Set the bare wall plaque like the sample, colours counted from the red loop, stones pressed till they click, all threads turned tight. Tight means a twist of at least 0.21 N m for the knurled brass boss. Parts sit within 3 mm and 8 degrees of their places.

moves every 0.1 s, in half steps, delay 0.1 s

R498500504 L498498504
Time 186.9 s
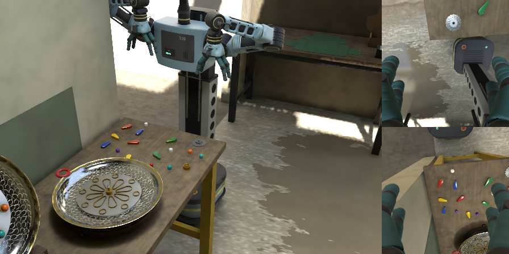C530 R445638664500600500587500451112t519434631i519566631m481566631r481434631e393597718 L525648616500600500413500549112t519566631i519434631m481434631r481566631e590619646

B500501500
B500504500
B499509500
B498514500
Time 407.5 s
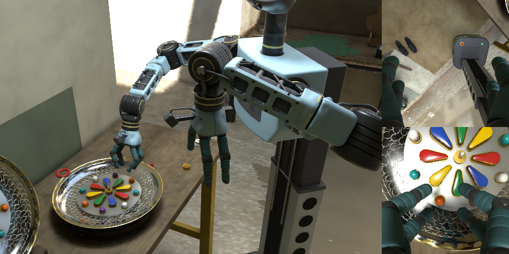C530 R447696519487595470407499537032t518476631i519524631m481524631r481476631e482623601 L512617414500600500472500596112t519566631i519434631m481434631r481566631e580587390

R601510639515494491500
R601514639515494491500
R599516636516494492500
R599518636516494493500
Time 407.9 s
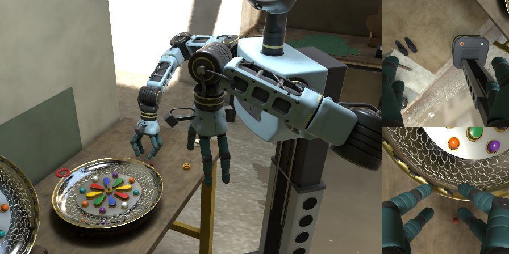C530 R462698541491597477406499534032t518476631i519524631m481524631r481476631e495619618 L512617414500600500472500596112t519566631i519434631m481434631r481566631e580587390

R599522636516492493500
R599524636516492493500
R598526636516494493500
R598530636516494493500
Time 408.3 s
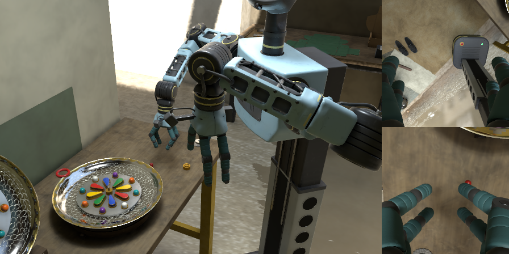C530 R477701562494599484405499531032t518476631i519524631m481524631r481476631e511614630 L512617414500600500472500596112t519566631i519434631m481434631r481566631e580587390

R598532636516494493500
R598536636516494493500e603450523
R598538634515494495500e594448513
R597542631512494496500e586454505
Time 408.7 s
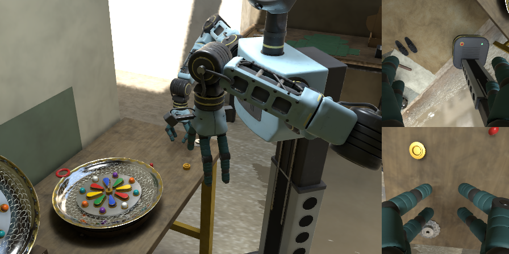C530 R492707584497600492404500528032t518476631i519524631m481524631r481476631e528606636 L512617414500600500472500596112t519566631i519434631m481434631r481566631e580587390

R594546628512496496500
R587548620510496496500
R572546597510498498500
R555542572507498499500
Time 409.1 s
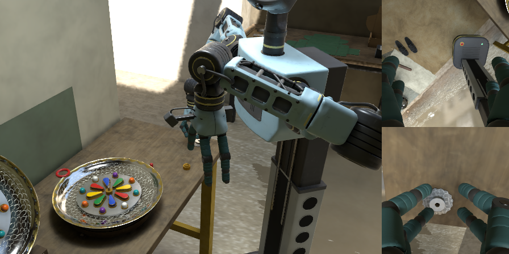C530 R506714603499600498403500525032t518476631i519524631m481524631r481476631e540599637 L512617414500600500472500596112t519566631i519434631m481434631r481566631e579587390

R532530543
R517520522
hold
R503506503501500498500
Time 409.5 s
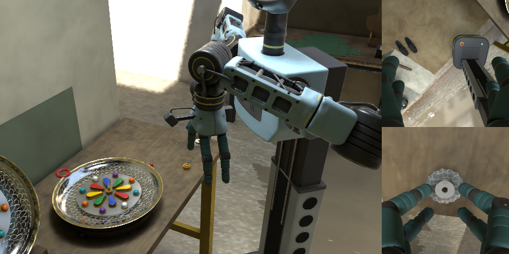C530 R511719610499600500403499525032t518476631i519524631m481524631r481476631e541598636 L512617414500600500472500596112t519566631i519434631m481434631r481566631e579587390

R502502501
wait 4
R501500498
R502500496
hold
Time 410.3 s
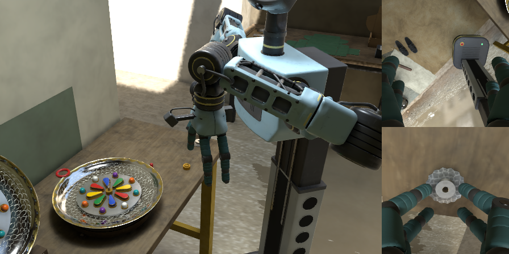C530 R511719611500600500403500525032t518476631i519524631m481524631r481476631e540598636 L512617414500600500472500596112t519566631i519434631m481434631r481566631e579587390

hold
hold
R501516498t500505500i500495500m500495500r500505500
R499532497499500502500
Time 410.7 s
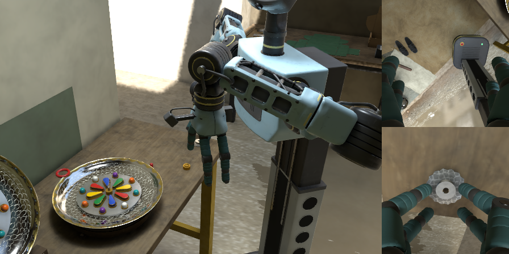C530 R512720610500600500403500525032t518476631i519524631m481524631r481476631e540599636 L512617414500600500472500596112t519566631i519434631m481434631r481566631e579587390

R499542497t500501500i500498500m500498500r500502500
R500538500t500504499i500492498m500493498r500507498
R500526500t501500500i500499500m500499500r500501500
R503514499t500504499i500493498m500494498r500507498
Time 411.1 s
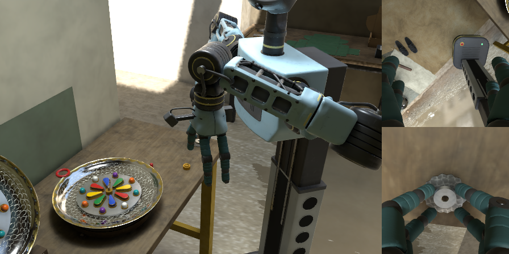C530 R511725610500600500403500525021t518481631i519518631m481519630r481481631e536602637 L512617414500600500472500596112t519566631i519434631m481434631r481566631e579587390

R503506499t500500501i500502501m500501501r500499501
hold
Ri500503501r500497501
hold
hold
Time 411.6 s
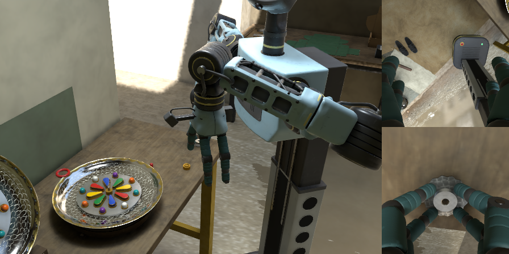C530 R511727610500600500403500525021t519481631i519519631m481519631r481481631e534604637 L512617414500600500472500596112t519566631i519434631m481434631r481566631e579587390

R502500501t500506500i500494500m500495500r500505500
R502502501
Rt500506500m500495500r500505500
Rt500500499i500495500m500495500r500505500
Rt500503499i500496499m500497499r500503499 L502500501
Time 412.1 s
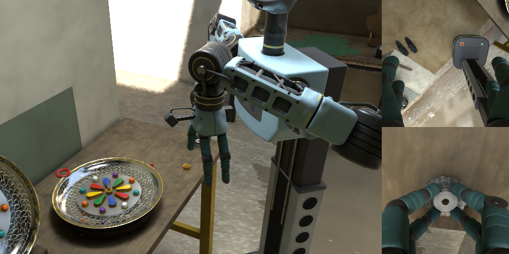C530 R511727610500600500403500525011t519487631i519514632m481514631r481486631e534604637 L512617414500600500472500596112t519566631i519434631m481434631r481566631e579587390

Rt500506497i500490496m500491496r500509496
Rt500511496i500485493m500486493r500514493
Rt500508497i500487494m500488495r500513495
hold
Rr500510496
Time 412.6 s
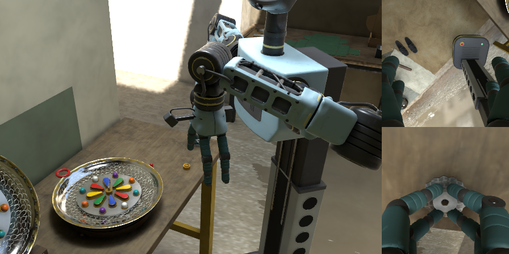C530 R511727610500600500403500525003t519490630i519510630m481510629r481490630e534604637 L512617414500600500472500596112t519566631i519434631m481434631r481566631e579587390

Rt499506498
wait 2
R502486501
R498470495
R481452473
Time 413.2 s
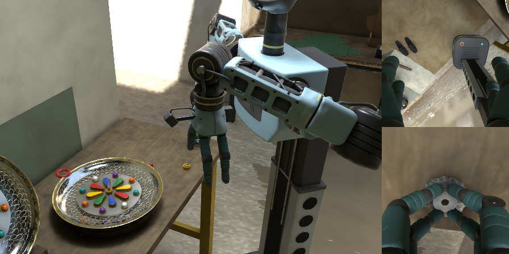C530 R511727610500600500403500525003t519490630i519510630m481510630r481490630e534604637 L512617414500600500472500596112t519566631i519434631m481434631r481566631e579587390

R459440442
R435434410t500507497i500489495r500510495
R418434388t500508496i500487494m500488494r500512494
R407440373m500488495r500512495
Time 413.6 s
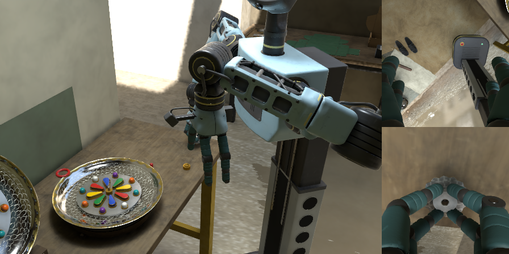C530 R506719603500600500403500525003t519490630i519510630m481510630r481490630e536602637 L512617414500600500472500596112t519566631i519434631m481434631r481566631e579587390

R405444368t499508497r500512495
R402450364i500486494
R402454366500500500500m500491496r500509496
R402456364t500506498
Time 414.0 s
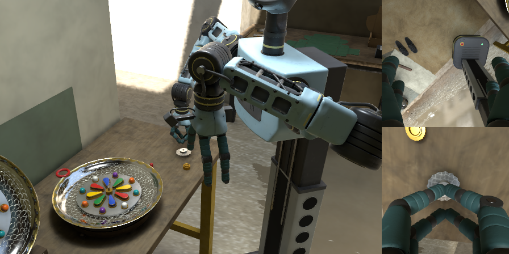C530 R491710583500600500403500525000t519494628i519505628m481506628r481494628e523609635 L512617414500600500472500596112t519566631i519434631m481434631r481566631e579587390

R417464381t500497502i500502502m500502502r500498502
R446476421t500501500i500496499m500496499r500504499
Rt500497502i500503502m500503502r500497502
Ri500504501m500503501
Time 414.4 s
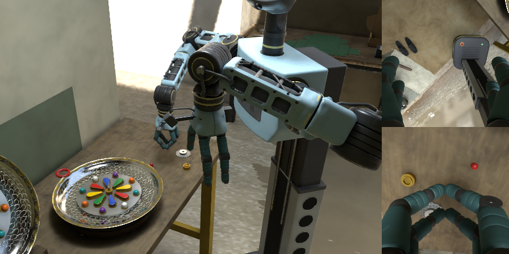C530 R477704564500600500403500525000t519492630i519506630m481507629r481493630e506617627 L511617414500600500472500596112t519566631i519434631m481434631r481566631e580587390

hold
R502498501m500502501
hold
R502500501t500497500i500503500m500503500r500497500
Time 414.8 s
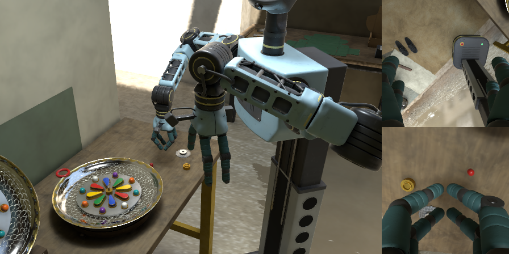C530 R476703563500600500403500525003t519491631i519510631m481509630r481491631e505617626 L512617414500600500472500596112t519566631i519434631m481434631r481566631e580587390

R513506516t500485500i500514500m500515500r500485500
R530514538t500486500m500514500
R552526567
R569538589i500505500
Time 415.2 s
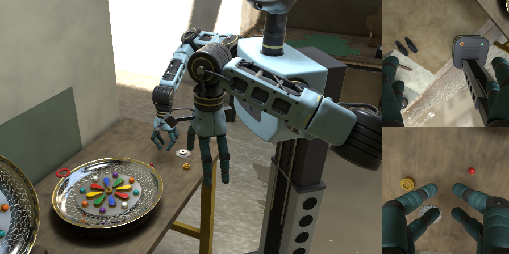C530 R477704564500600500403500525023t519480631i519519631m481519631r481481631e507617627 L511617414500600500472500596112t519566631i519434631m481434631r481566631e580587390

R578550599
R580556600
R568556587
R554554568
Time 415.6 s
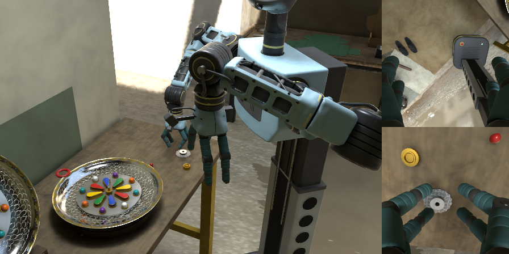C530 R488711578500600500403500525031t519476631i519524631m481524631r481476631e518612633 L512617414500600500472500596112t519566631i519434631m481434631r481566631e580587390

R536542543
R519528523
R509514510
hold
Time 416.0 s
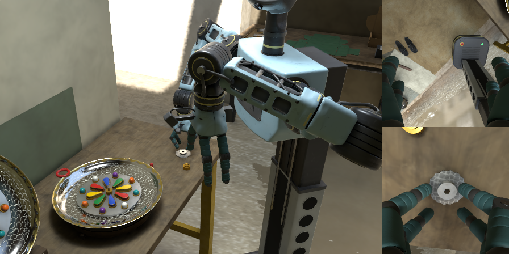C530 R495719587500600500403500525031t519476631i519524631m481524631r481476631e522610634 L512617414500600500472500596112t519566631i519434631m481434631r481566631e579587390

hold
hold
R497518501t500502500i500498500m500498500r500502500
R494534500t500505500i500496500m500495500r500504500
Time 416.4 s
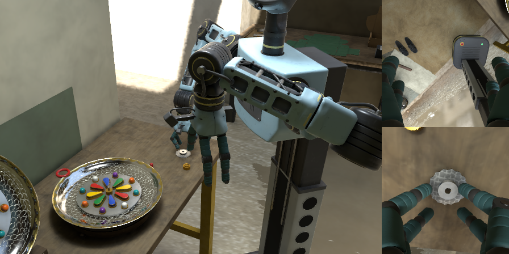C530 R495720587500600500403500525031t519476631i519524631m481524631r481476631e522610634 L512617414500600500472500596112t519566631i519434631m481434631r481566631e579587390

R494542500
R497536501t500501500i500499500m500499500r500501500
R500524500t500504499i500493499m500494499r500506499
Rt500501500i500499500m500499500r500502500
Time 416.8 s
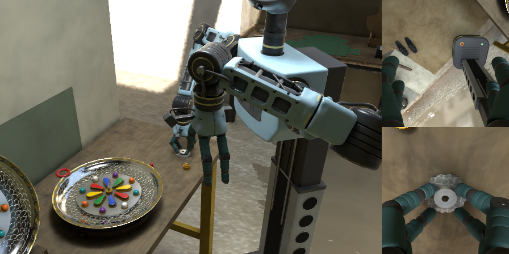C530 R494726588500600500403500525024t519480631i519520631m481520631r481479631e518614633 L511617414500600500472500596112t519566631i519434631m481434631r481566631e579587390

Rt500504499i500495499m500494499r500505499
R502502501t500499501i500501501m500501501r500499501
Rr500499501
hold
Rt500499500i500501500m500502500
hold
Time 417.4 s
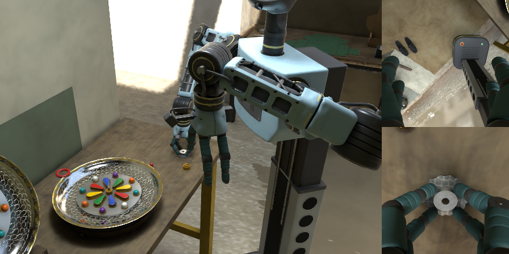C530 R494727588500600500403500525021t519481631i519519631m481519631r481481631e517615633 L512617414500600500472500596112t519566631i519434631m481434631r481566631e580587390

Rt500506500i500494500m500494500r500505500
Rt500506500i500495500m500495500
R501502498i500495500m500495500r500506500
Rt500505500i500495500m500495500r500505500
Rt500503499i500497499m500497499r500503499
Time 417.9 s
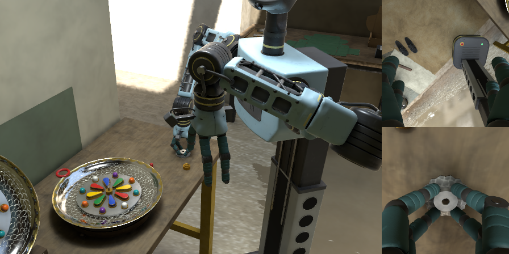C530 R494727587500600500403500525012t519486631i519514631m481514631r481486631e517615633 L512617414500600500472500596112t519566631i519434631m481434631r481566631e579587390

Rt500506497i500491496m500491496r500508496
Rt500509495i500486493m500485493r500513493
R502502501t500508496i500488494m500486494r500512494
Rt500505499i500492497m500491497r500508497
hold
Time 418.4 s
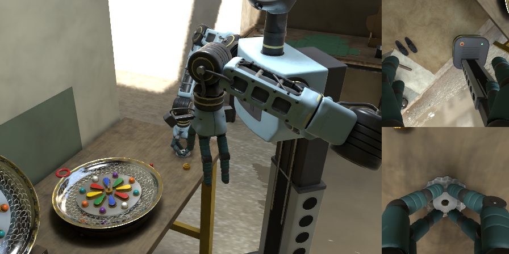C530 R494727587500600500403500525003t519490629i519510629m481510630r481489629e517615632 L511617414500600500472500596112t519566631i519434631m481434631r481566631e579587390

Rt499504499m500493497
hold
hold
R502486501
R499470497
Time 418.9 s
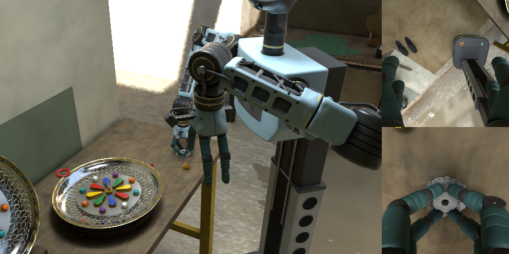C530 R494727587500600500403500525003t519491630i519510630m481510630r481489630e517615632 L512617414500600500472500596112t519566631i519434631m481434631r481566631e580587390

R485442479
R468420452
R444408421
R427408399t500505498i500490496m500490496r500510496
